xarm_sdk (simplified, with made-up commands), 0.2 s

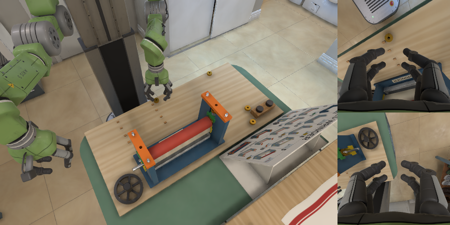R 516 -357 264, 0 1 -100, -20 -98 -1, 33, tips 18 -25 147, 18 24 146, -18 24 147, -18 -24 146. L 344 51 96, 8 -5 -100, 48 88 0, 39, tips 19 28 147, 18 -28 147, -18 -27 147, -18 27 147. Base. Camera 851 -181 800, -48 26 -83, 51 86 -3
right.set_servo_cartesian([515.6, -357.0, 263.6, -179.7, 0.1, -11.4])
right.set_gripper_position(220)
right.move_thumb(18.4, -24.6, 146.8)
right.move_index(18.4, 24.0, 146.5)
right.move_middle(-18.4, 24.4, 146.6)
right.move_ring(-18.4, -23.9, 146.5)
left.set_servo_cartesian([343.6, 51.2, 96.2, -179.8, 5.4, 151.1])
left.set_gripper_position(265)
left.move_thumb(18.7, 27.7, 146.9)
left.move_index(18.4, -27.5, 146.6)
left.move_middle(-18.4, -27.2, 146.6)
left.move_ring(-18.4, 27.2, 146.7)
base.move(0.0, 0.0, 0.0)

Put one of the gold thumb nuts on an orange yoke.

right.set_servo_cartesian([515.9, -356.7, 263.5, -179.7, 0.1, -11.4])
right.set_gripper_position(219)
right.move_thumb(18.4, -24.3, 147.0)
right.move_index(18.4, 24.3, 146.5)
right.move_middle(-18.4, 24.7, 146.7)
right.move_ring(-18.4, -24.2, 146.5)
left.set_servo_cartesian([325.6, 43.4, 86.7, -179.9, 9.4, 149.9])
left.set_gripper_position(266)
left.move_thumb(18.8, 27.8, 146.9)
left.move_index(18.4, -27.7, 146.5)
left.move_middle(-18.4, -27.9, 146.6)
left.move_ring(-18.4, 27.9, 146.7)
base.move(0.1, 0.1, 0.0)
